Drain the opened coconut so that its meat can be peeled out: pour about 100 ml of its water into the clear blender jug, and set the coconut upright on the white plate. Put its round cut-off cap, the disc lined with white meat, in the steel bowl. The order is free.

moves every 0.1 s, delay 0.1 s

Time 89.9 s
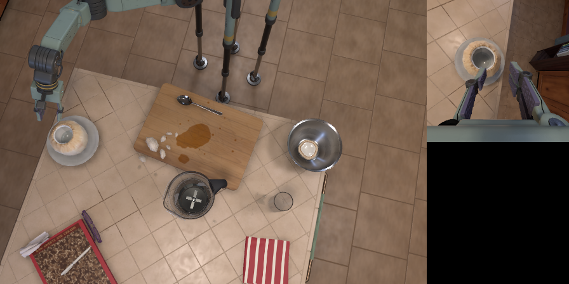C577 R365789341471587461404473511046e396781442

hold
hold
hold
hold
hold
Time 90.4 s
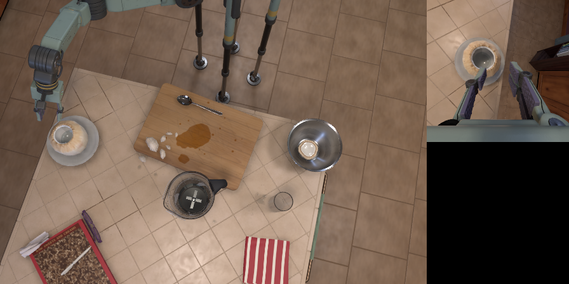C577 R365789341471587461404473511046e396781442

hold
hold
hold
hold
hold
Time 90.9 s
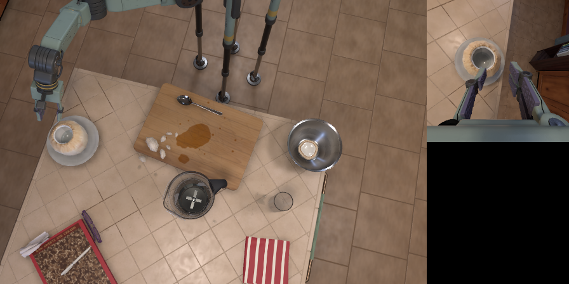C577 R365789341471587461404473511046e396781442

hold
hold
hold
hold
hold
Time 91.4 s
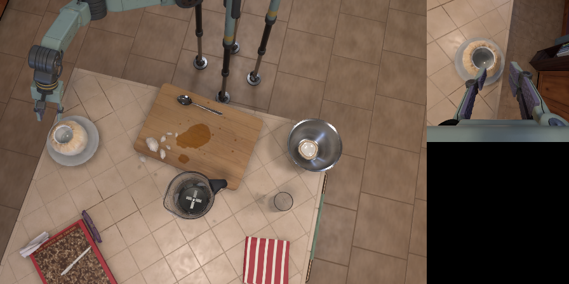C577 R365789341471587461404473511046e396781442

hold
hold
hold
hold
hold
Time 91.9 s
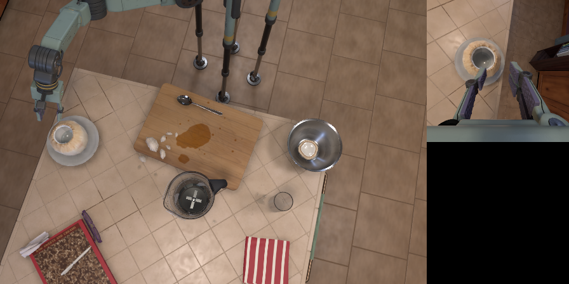C577 R365789341471587461404473511046e396781442

hold
hold
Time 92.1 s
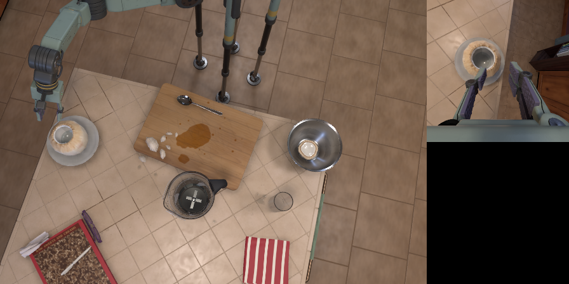C577 R365789341471587461404473511046e396781442

hold
hold
hold
hold
hold
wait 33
done
